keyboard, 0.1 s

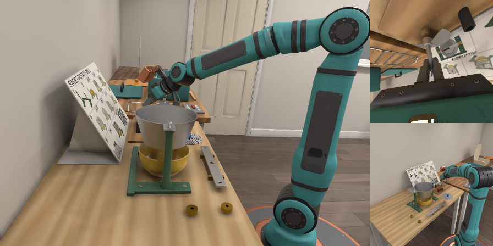R -145 320 1097, -67 68 29, -39 0 -92, 11. Camera 425, 3 34 94, 100 -8 0

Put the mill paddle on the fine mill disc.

> d1 r21 s3 x11
